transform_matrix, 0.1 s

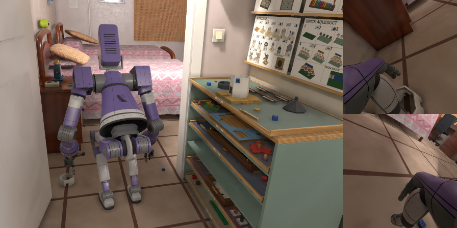R 313 -310 81, 1 0 -100, 65 -76 1, 21, tips 15 22 124, 15 72 126, 6 43 74, -10 40 66. L 314 286 108, 0 0 -100, -98 -19 0, 96, tips 16 13 123, 23 -104 125, 6 -106 125, -10 -41 66. Base. Camera -1580 385 1235, 85 -40 -35, -40 -91 5
right matrix: 0.756 0.654 0.007 0.313 0.654 -0.756 -0.003 -0.310 0.003 0.007 -1.000 0.081; gripper: 0.021; thumb: 0.015 0.022 0.124; index: 0.015 0.072 0.126; middle: 0.006 0.043 0.074; ring: -0.010 0.040 0.066
left matrix: 0.194 -0.981 0.004 0.314 -0.981 -0.194 0.002 0.286 -0.001 -0.004 -1.000 0.108; gripper: 0.096; thumb: 0.016 0.013 0.123; index: 0.023 -0.104 0.125; middle: 0.006 -0.106 0.125; ring: -0.010 -0.041 0.066
base: 0.000 0.000 0.000

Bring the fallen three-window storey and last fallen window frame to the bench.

right matrix: 0.835 0.550 0.007 0.296 0.550 -0.835 -0.004 -0.336 0.003 0.007 -1.000 0.076; gripper: 0.020; index: 0.015 0.071 0.126; middle: 0.006 0.044 0.074
left matrix: 0.304 -0.953 0.004 0.312 -0.953 -0.304 0.002 0.293 -0.001 -0.004 -1.000 0.105; index: 0.024 -0.106 0.125
